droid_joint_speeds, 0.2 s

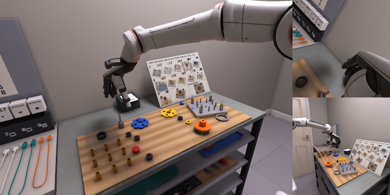R joints -9 20 78 -16 47 -7, 773 122 965, 7 0 -100, 99 9 7, 132, tips 21 -15 175, 28 148 177, 6 128 176, -18 137 174, -39 142 148. Torso joints 332. Base. Camera 187 414 1257, 71 -56 -42, -65 -76 -8

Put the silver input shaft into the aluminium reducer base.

[0.00, 0.00, 0.00, 0.00, 0.00, 0.00, 0.27, 0.000, 0.000, 0.000, -0.018, 0.000, -0.005, 0.010, -0.158, -0.230, 0.017, -0.258, -0.289, 0.039, -0.334, -0.175, 0.000, 0.000, 0.000, 0.00]
